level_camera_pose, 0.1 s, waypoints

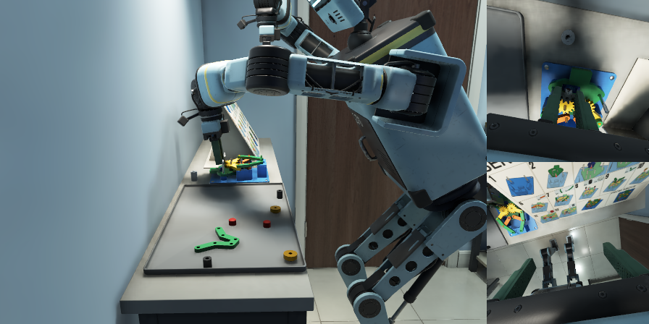R 78 36 1352, 0 100 0, 5 0 100, 110. L -79 300 1121, 14 99 -1, 7 0 100, 22. Base. Camera 1181, -1 27 96, 100 3 0
R520509588500600500505500600110 L480575530514599499507500600022 B500500500

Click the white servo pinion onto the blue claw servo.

L480577530514599499508500600000
